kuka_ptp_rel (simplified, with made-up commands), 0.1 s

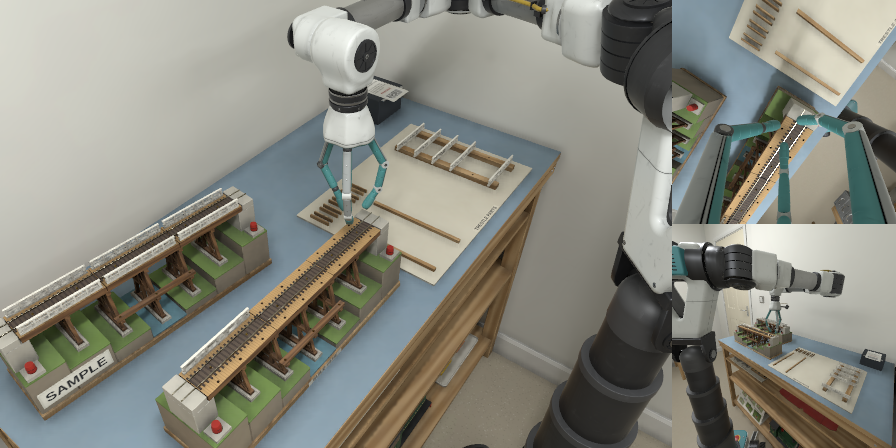R joints 74 72 -78 114 -94 90 83, 401 -291 180, -4 3 -100, -75 66 4, 34, tips 0 -13 199, 25 14 199, -25 15 199. Torso joints 485. Base. Camera 500 480 817, -7 -75 -66, -100 9 0

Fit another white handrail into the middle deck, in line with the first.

PTP_REL {A1 -0.92, A2 3.67, A3 -0.11, A4 1.59, A5 -0.30, A6 -1.02, A7 -1.95}
GRIP(34.8)
